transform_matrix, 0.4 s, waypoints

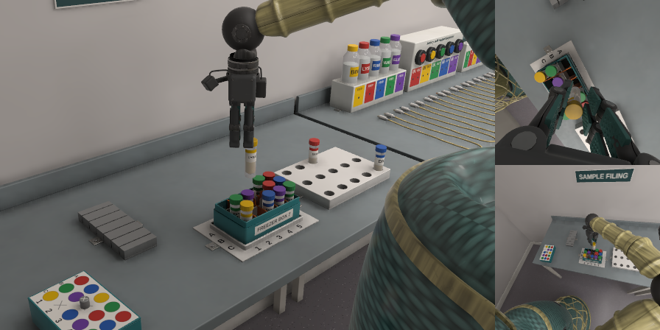R 716 -42 210, -1 0 -100, 85 -53 0, 27. Base. Camera -213 491 669, 77 -46 -44, -50 -87 3
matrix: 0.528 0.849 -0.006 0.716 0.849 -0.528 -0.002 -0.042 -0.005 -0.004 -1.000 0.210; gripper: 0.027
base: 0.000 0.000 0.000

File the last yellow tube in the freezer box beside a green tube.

matrix: 0.529 0.848 -0.004 0.716 0.848 -0.529 0.005 -0.039 0.002 -0.006 -1.000 0.206; gripper: 0.021
